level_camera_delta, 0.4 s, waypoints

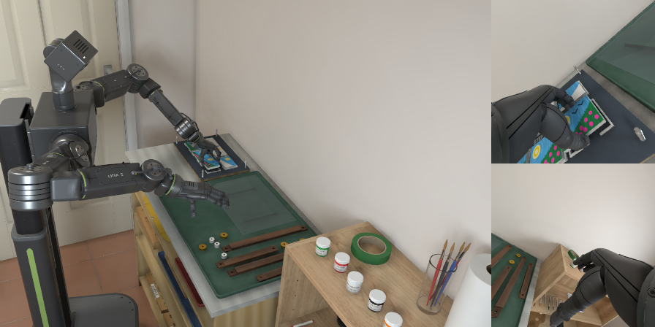R -53 843 1128, 42 91 5, 90 -42 10, 81, tips 13 -10 103, 18 89 104, 3 90 105, -11 90 102, -24 88 86. L -89 1118 1827, 6 100 -2, -89 4 -45, 52, tips 12 -7 104, 20 -72 105, 5 -72 105, -8 -35 48, -18 -34 44. Base. Camera 2000, 3 52 85, 100 -6 0

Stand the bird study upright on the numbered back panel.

R500500500t500500500i500500500m500500500r500500500l500500500 L501508498499500500485t501487499i499507500m500507499r500500500l500500500 B500500500
